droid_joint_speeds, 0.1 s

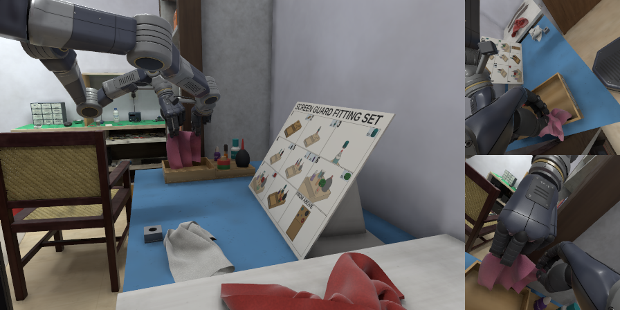R joints -14 80 -108 36 -22 36 103, 533 254 141, 2 34 -94, 4 94 35, 0, tips 16 44 122, 24 56 124, 6 55 124, -10 43 56, -22 42 51. L joints 69 50 -72 102 69 -88 -59, 444 258 144, 15 21 -97, -23 96 17, 0, tips 16 -44 122, 23 -56 125, 7 -54 124, -10 -43 56, -22 -42 51. Torso joints 625. Base. Camera 363 -831 310, 27 94 -23, 96 -27 0

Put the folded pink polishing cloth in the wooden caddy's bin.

[0.04, -0.03, -0.21, -0.03, -0.08, 0.07, 0.14, 1.00, 0.000, 0.000, 0.000, 0.000, 0.000, 0.000, 0.000, 0.000, 0.000, 0.000, 0.000, 0.000, 0.000, 0.000, 0.000, -0.01, -0.28, -0.18, -0.10, -0.15, 0.23, -0.16, 1.00, 0.000, 0.000, 0.000, 0.000, 0.000, 0.000, 0.000, 0.000, 0.000, 0.000, 0.000, 0.000, 0.000, 0.000, 0.000, 0.000, 0.000, 0.000, 0.00]
